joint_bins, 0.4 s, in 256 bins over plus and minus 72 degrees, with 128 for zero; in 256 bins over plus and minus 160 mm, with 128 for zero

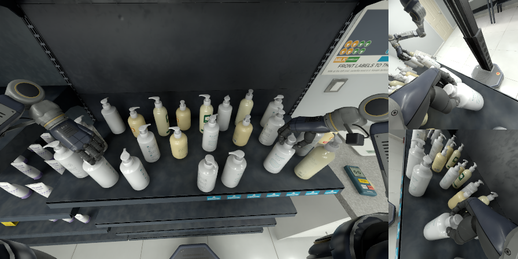R joints 81 65 -58 93 92 -95 -43, 427 -374 169, 0 0 -100, 65 76 0, 25, tips 15 28 123, 22 68 125, 4 68 125, -12 65 122, -28 67 109. L joints 68 91 -86 75 126 -106 -106, 403 342 168, 0 -1 -100, 50 87 -1, 24, tips 15 -30 123, 22 -70 125, 3 -68 124, -12 -65 122, -28 -67 109. Torso joints 832. Base. Camera 113 -4 594, 69 -4 -72, -5 -100 0

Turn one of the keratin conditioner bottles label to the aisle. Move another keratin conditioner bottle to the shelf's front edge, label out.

126 131 131 124 132 124 122 27 126 122 133 128 131 130 128 129 129 128 127 128 128 127 128 133 129 131 137 131 130 136 24 128 128 128 128 128 128 128 128 128 128 128 128 128 129 128 128 128 128 128
